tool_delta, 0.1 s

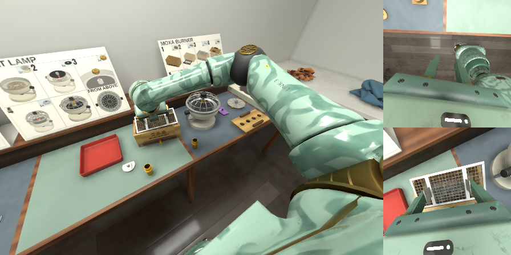R -167 374 448, -14 83 54, 95 -4 32, 97. L -462 245 -27, -1 100 -1, 94 2 34, 38. Base. Head -32 45. Camera 504, 0 70 71, 100 0 0

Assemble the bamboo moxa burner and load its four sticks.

R498496504500500500490 L500500500 B500500500 E501500
